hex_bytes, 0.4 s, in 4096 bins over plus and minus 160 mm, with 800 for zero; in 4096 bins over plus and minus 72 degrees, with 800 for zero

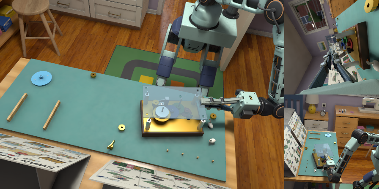R 286 640 476, -100 -3 -2, -3 100 0, 4. Base. Camera 772, 7 79 61, 100 -9 0

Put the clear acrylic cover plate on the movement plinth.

81D80F7AD7FE7D3807FFF800800800
